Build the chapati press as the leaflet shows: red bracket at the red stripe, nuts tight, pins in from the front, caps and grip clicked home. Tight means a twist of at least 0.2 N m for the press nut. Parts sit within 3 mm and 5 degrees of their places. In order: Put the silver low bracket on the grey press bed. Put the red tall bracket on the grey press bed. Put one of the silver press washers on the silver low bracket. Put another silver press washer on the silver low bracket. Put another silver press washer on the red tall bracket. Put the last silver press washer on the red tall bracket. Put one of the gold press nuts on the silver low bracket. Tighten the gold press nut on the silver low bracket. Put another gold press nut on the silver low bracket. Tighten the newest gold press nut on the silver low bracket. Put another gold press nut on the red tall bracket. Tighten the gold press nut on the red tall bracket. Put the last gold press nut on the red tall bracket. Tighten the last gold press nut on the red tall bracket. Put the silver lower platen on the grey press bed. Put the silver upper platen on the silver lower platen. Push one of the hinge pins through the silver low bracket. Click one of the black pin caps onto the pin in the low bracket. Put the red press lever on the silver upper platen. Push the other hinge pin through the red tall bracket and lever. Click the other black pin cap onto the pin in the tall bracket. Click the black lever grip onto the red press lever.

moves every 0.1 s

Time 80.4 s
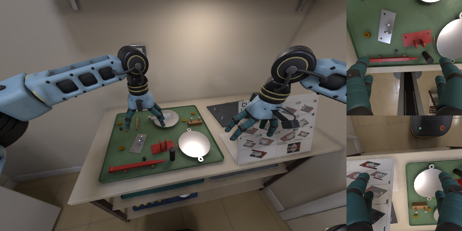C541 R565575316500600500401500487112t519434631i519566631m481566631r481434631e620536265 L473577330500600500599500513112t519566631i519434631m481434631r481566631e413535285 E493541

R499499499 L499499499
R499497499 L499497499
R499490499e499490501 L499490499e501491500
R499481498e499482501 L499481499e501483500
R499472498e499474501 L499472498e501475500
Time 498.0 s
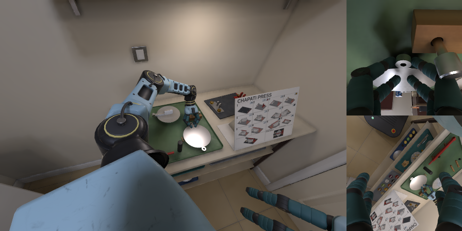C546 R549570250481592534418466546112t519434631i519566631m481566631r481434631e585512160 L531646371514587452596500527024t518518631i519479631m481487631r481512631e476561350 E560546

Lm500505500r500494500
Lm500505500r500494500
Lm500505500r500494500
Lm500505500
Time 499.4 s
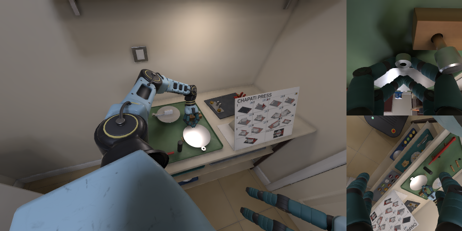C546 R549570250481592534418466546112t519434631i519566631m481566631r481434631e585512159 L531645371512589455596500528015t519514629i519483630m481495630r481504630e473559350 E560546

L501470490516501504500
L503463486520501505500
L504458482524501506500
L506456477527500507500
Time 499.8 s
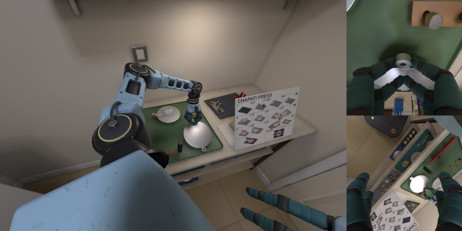C546 R549570250481592534418466546112t519434631i519566631m481566631r481434631e586512159 L532635368507597476596500527015t519514629i519483630m481495630r481504630e463553350 E560546

L508456473528500507500e489486497
L509458470527500508500
L509460467527500508500
L509464465525500507500
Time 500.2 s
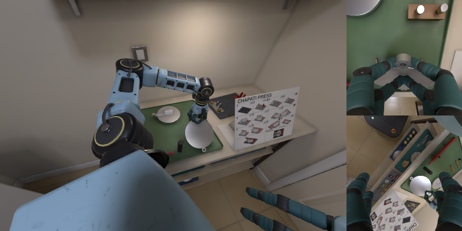C546 R549570250481592534418466546112t519434631i519566631m481566631r481434631e586512159 L534621360498600509596499527015t518514629i519483630m481495630r481504630e461549349 E560546

L510466462523500506500
L510469461516500505500
L511471460e528482501
L511474459e528482499
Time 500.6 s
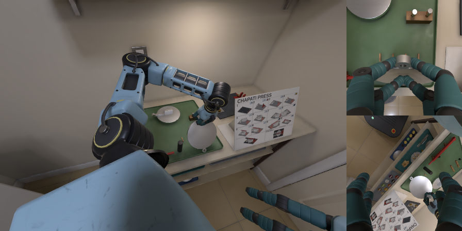C546 R549570250481592534418466546112t519434631i519566631m481566631r481434631e585512160 L537611348493595530596499527016t518514629i519483630m481495630r481504630e468544350 E560546

L511474457
L511477455
L511480454
L511483454
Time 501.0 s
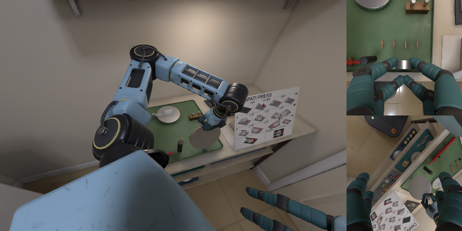C546 R549570250481592534418466546112t519434631i519566631m481566631r481434631e585512159 L541604334492595531596499527016t519514629i519483630m481495630r481504630e477538349 E560546

L510483457
L507471469
L503464485t500483491i500527481m500539468r500461466
L496461502498500500500t500506506i500494506m500501501r500500501e490488498
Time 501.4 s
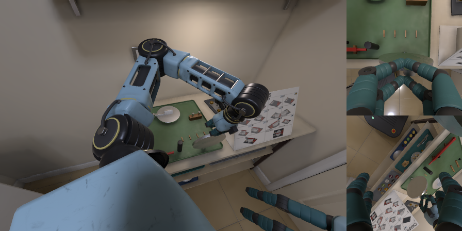C546 R549570250481592534418466546112t519434631i519566631m481566631r481434631e585512160 L544595324493595531596499527000t518505625i519495625m481495630r481504630e484534348 E560546

L494473507497500500500e487492499
Lt500504504i500496504
Lt500498502i500501502
Lt500496500i500504500r500498499
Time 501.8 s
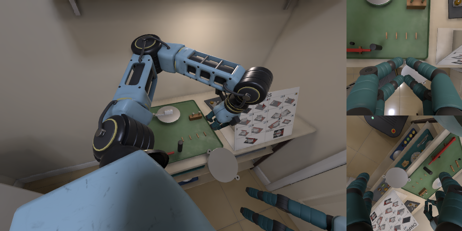C546 R549570250481592534418466546112t519434631i519566631m481566631r481434631e586512160 L543589325493596528596499527002t518509631i519491631m481493632r481506632e481532348 E560546

Lt500495500i500504500
Lt500493496i500511495m500514494r500487493
Lt500482490i500526484m500530482r500471481
Lt500482490i500527483m500530481r500470481
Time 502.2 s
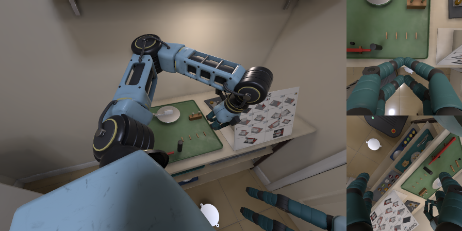C546 R549570250481592534418466546112t519434631i519566631m481566631r481434631e585512160 L543589325492596528596500527000t518505630i519494630m481495631r481505631e481532348 E560546

Lt500490495i500517491m500520489r500480489
Lt500497498i500507496m500509495r500490495
Lt500501500i500502499m500504498r500495498
Lm500504497r500496497
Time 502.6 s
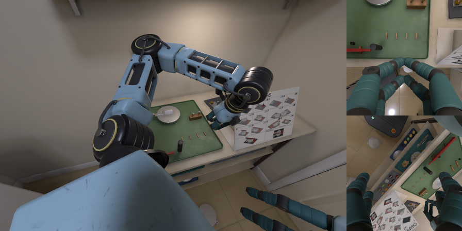C546 R549570250481592534418466546112t519434631i519566631m481566631r481434631e585512160 L543589325492596528596500527000t518507630i519494630m481494632r481506632e481532348 E560546

Li500502498m500504497
B500498502
Li500502499 B501493506
B501485512
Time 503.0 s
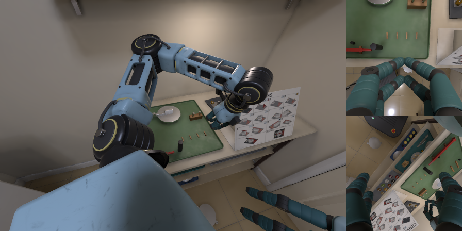C546 R550570250481592534418466546112t519434631i519566631m481566631r481434631e585512159 L543589325493596528596499527000t518507630i519493630m481494631r481506631e482532348 E560546

Lr500496498 B502477519
Li500503499 B503470525
Lt500498499m500504498 B504463531
B505456536
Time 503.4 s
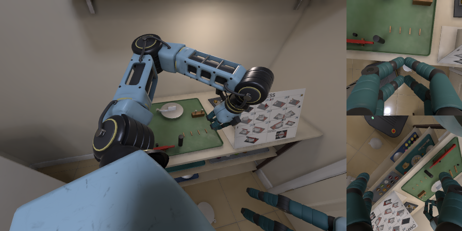C546 R550570250481592534418466546112t519434631i519566631m481566631r481434631e584512160 L543589325493596528596499527000t518507630i519493630m481494630r481506631e482532349 E560546

B506450542
B507445546
B507440550
B508436554
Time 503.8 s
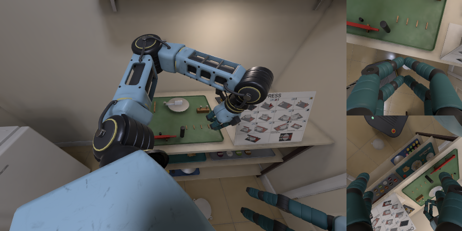C546 R550570250481592534418466546112t519434631i519566631m481566631r481434631e583512160 L543589325493596528596499527000t518507630i519493630m481494630r481506631e482532350 E560546

B509432557
B509430559
B509428560
B510428561
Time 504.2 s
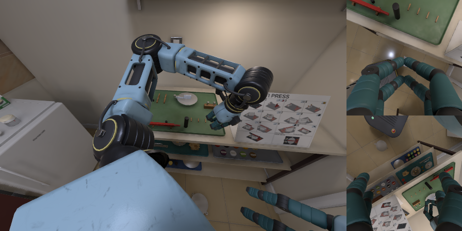C546 R550570250481592534418466546112t519434631i519566631m481566631r481434631e582512161 L543589326493596528596499527000t518507630i519493630m481494630r481506631e482532351 E560546

Lm500503499 B510427561
Li500504499r500497499 B510428560
Lm500503498r500497498 B509430559
B509432557
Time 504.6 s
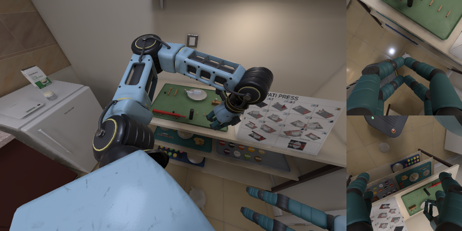C546 R550570250481592534418466546112t519434631i519566631m481566631r481434631e582512161 L543589326492596528596500527000t518507630i519494631m481493630r481507630e482532351 E560546

B508435554
B508439550
Lm500503499 B507445546
B506450542
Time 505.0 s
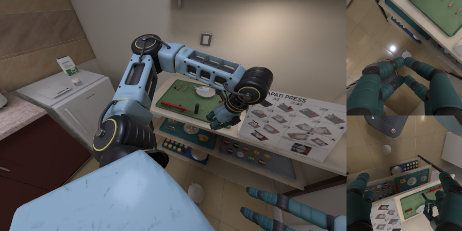C546 R549570250481592534418466546112t519434631i519566631m481566631r481434631e583512161 L543589326492596529596500527000t518507630i519494631m481493630r481507630e481532351 E560546

B505455538
B504462532
B503469526
B502476520
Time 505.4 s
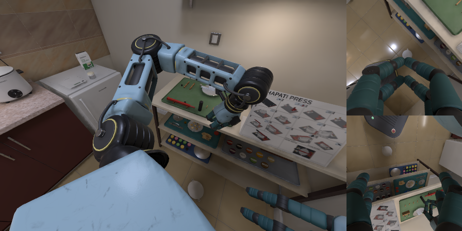C546 R549570250481592534418466546112t519434631i519566631m481566631r481434631e584512161 L543589326492596529596500527000t518507630i519494631m481493630r481507630e481532350 E560546

B501483514
B501492507
hold
hold
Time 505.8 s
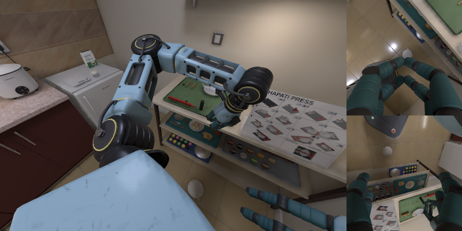C546 R549570250481592534418466546112t519434631i519566631m481566631r481434631e585512160 L543589326492596529596500527000t518507630i519494631m481493630r481507630e481532348 E560546

hold
hold
hold
hold
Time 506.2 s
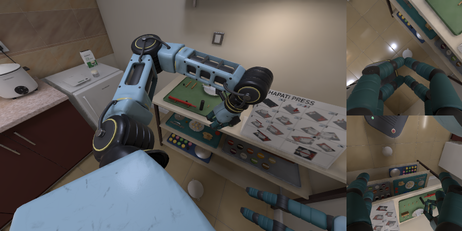C546 R549570250481592534418466546112t519434631i519566631m481566631r481434631e585512160 L543589325492596528596500527000t518507630i519494631m481493630r481507630e481532348 E560546

hold
Lm500504499
hold
hold
Lr500496499
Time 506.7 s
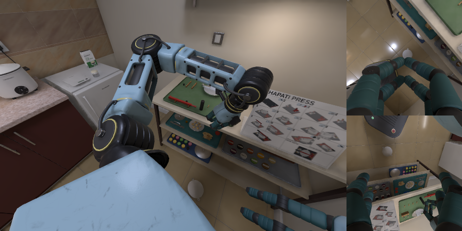C546 R549570250481592534418466546112t519434631i519566631m481566631r481434631e585512160 L543589325492596528596500527000t518507630i519494631m481494630r481507630e481532348 E560546

E490503
E466510
E432519
E399527
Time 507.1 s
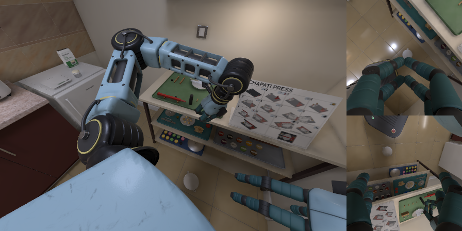C548 R546569258476592531412466532112t519434631i519566631m481566631r481434631e595511174 L528588331488596527591500542000t518507630i519494631m481494630r481507631e463531344 E551548

E379532
E376533
E392529
E424521
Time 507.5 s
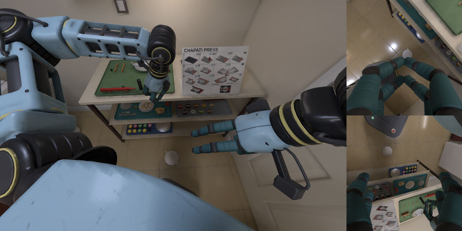C556 R527566278464592516407466487112t519434631i519566631m481566631r481434631e610508228 L476585334477596518560500580000t518507630i519494631m481494630r481507631e413528314 E523556

hold
Lm500503498
hold
hold
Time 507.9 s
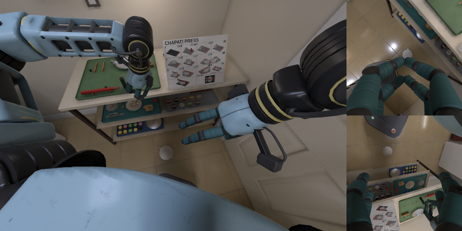C557 R522566281463592512409466478112t519434631i519566631m481566631r481434631e610508239 L466585332475596516552500585000t518507630i519494631m481493630r481506630e406528306 E517557

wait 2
R500500499498501501500t500501500i500499500m500499500r500501500 L502500499500502500500
R499502500489505507500t500512500i500488500m500488500r500512500 L514502498498514498500t500501500i500500499m500500499r500500499
R498505502478510514500 L527505497495527495500t500511501i500489501m500488501r500512501
R498508504470513519500t500511500i500489500m500489500r500511500 L537508495493537493500t500521501i500478501m500476501r500524501
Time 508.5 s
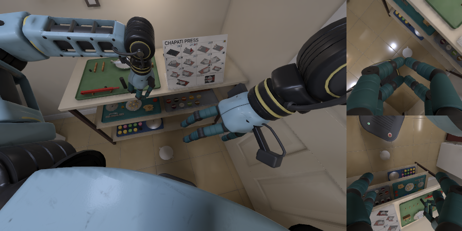C557 R522566281458590504410459486098t519443632i519558632m481558632r481442632e612510241 L470585332479596517563500578001t518509630i519492630m481491630r481508630e407528307 E517557

R499509506467515522500t500511499i500490499m500490499r500510499 L540509493492541493500t500522501i500477501m500475501r500525501
R500510508467516522500t500511500i500489500m500489500r500511500 L539511489491543494500t500514500m500483500
R501510510467517522500t500511500i500489500m500489500r500511500 L536512485491543494500r500508500e515505510
R503512513467518522500t500512500i500488500m500488500r500512500 L532515481490543495500m500498500e515506510
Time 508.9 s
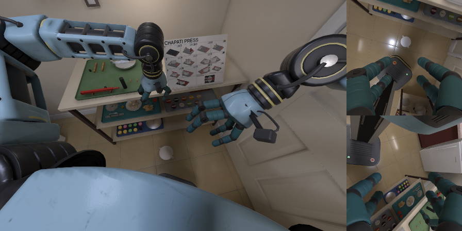C557 R521569283435574482424439521074t519456631i519546631m481546631r481454631e616522245 L483589329493599513591501540044t518530631i519470632m481468631r481532632e412529310 E517557

R506514516467519522500t500510500i500489500m500489500r500511500 L528516480490543496500e514505509
R510518519467520521500t500505500i500496500m500496500r500504500 L523518479489543498500m500501500r500499500
R513521521468521521500t500503500i500495500m500495500r500505500 L519520478489543499500
R516525522469521520500t500504499i500495499m500495499r500505499 L515523478489543501500
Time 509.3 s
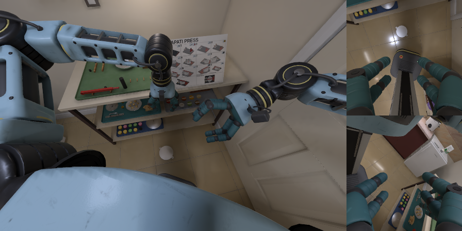C557 R523574289415547475449439560057t519465631i519537631m481537631r481463631e620534246 L492595322499600503600501492045t518530631i519469632m481468631r481532632e416532314 E517557

R519529523469522519500t500512498i500483497m500483497r500517497 L511525478490543502500i500501500m500501500
R522535522469524518500t500504499i500494499m500494499r500506499 L506526480490542504500r500499499
R526540522469525517500t500497501i500502501m500502501r500498501 L502528483490542505500m500501500
R530547519469526516500i500507501m500507501r500493501 L499530487491542506500m500501500
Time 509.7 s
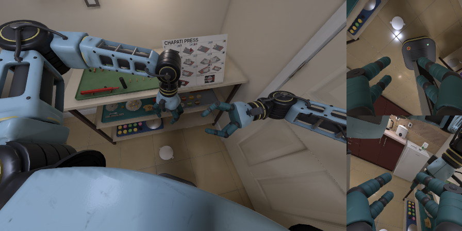C557 R530584297403519487480459589042t519471630i519529630m481529630r481471630e622547244 L495604315494600493584501445045t518530631i519470632m481469631r481531631e423536317 E517557

R534554516469527515500 L496532490492543506500e521512508
R537560511470528513500e503529484 L495533495493542507500
R539564507471528511500e502527483 L493535499495542508500
R541567499472527508500 L493537504496542509500
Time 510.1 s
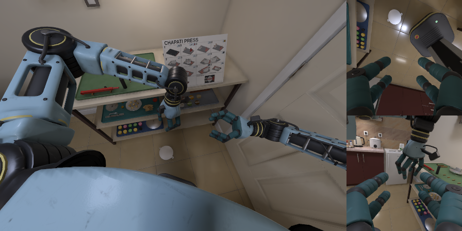C557 R542603303401503515514493599052t519466631i519534631m481534631r481466631e623557238 L493615313481598490548500412045t518530631i519470632m481469631r481530631e430540320 E517557

R541569492473527506500 L494539508497543510500
R542569486474526505500 L496541514498543510500
R539566483476524504500 L498543518500543510500
R528547487483517502500 L501545523502542510500
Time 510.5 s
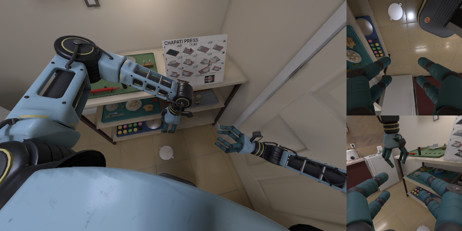C557 R556626301409505542542524588052t519466631i519534631m481534631r481466631e624565231 L491629318467594500500500400045t518530631i519470632m481470631r481530631e440546322 E517557

R514525492 L504547526503543510500
L508548529504543509500
L510547530504541508500
L508533522503529505500
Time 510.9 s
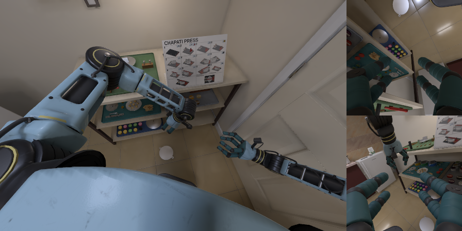C557 R560633299413508549549531582052t519466631i519534631m481534631r481466631e623567229 L493645328461590520453499412045t518530631i519470632m481470631r481530631e451553322 E517557

R499499500500500500500 L505517511
L501505503502506500500
hold
hold
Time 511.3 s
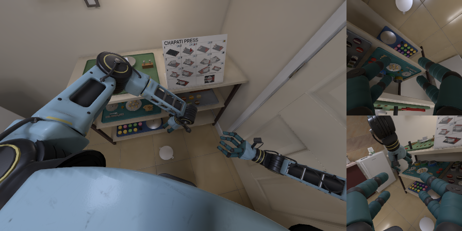C557 R560633299413508549549531582052t519466631i519534631m481534631r481466631e623567230 L495649331462588527441500419045t518530631i519470632m481470631r481530631e454555321 E517557

hold
R499499499
hold
L498500500
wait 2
R499500500 L498501500
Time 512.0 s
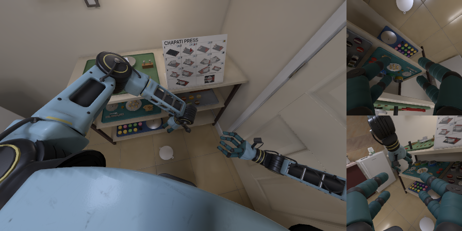C557 R560632299413508549549531582052t519466631i519534631m481534631r481466631e623566229 L494649331462588528441500419045t518530631i519470632m481470631r481530631e454555321 E517557

R499503500e500503502 L499503500e501503500
R499507499e500507502 L499507500e501507500
R499511499e500512502 L499511499e501512500
R499516499e500516501 L499516499e500517500
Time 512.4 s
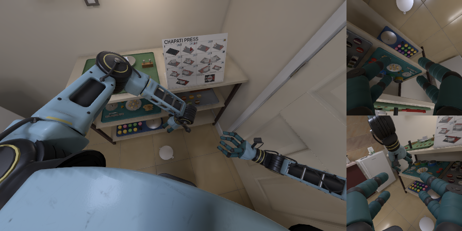C557 R560632299413508549549531582052t519466631i519534631m481534631r481466631e623566230 L494649331462588528441500419045t518530631i519470632m481470631r481530631e454555321 E517557

R499520499e500521501 L499520499e500522500
R498525500e500526501 L499525500e500526500
R498529500e499529501 L499529500e501529500
R499533500e498531504 L499533500e502531499
